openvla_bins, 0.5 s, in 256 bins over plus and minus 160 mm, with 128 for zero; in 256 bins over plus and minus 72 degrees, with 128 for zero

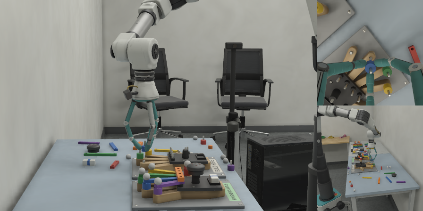R -41 125 1558, 0 99 16, -41 -15 90, 18, tips 0 -14 199, 13 8 199, -14 8 199. Base. Camera 458, 0 -99 -16

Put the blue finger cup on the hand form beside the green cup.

128 128 128 128 128 128 5 128 128 128 128 128 128 128 128 128 128 128 128
